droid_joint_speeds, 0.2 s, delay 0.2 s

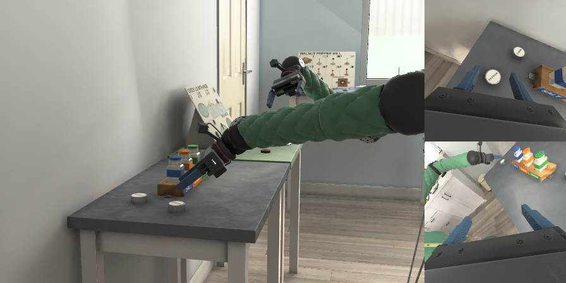R joints 49 39 -36 119 -76 73 -5, 650 -46 1006, -9 87 -49, 91 -13 -39, 110. L joints 88 84 -103 119 -149 57 79, 739 580 839, 73 28 -63, 36 -93 0, 66. Torso joints 550. Camera 112 1831 1188, 39 -90 -17, -92 -40 -1

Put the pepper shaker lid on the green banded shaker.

[0.00, 0.00, 0.00, 0.00, 0.00, 0.00, 0.00, 0.00, -0.05, -0.03, -0.01, -0.04, -0.06, -0.04, 0.05, 0.40, 0.000]
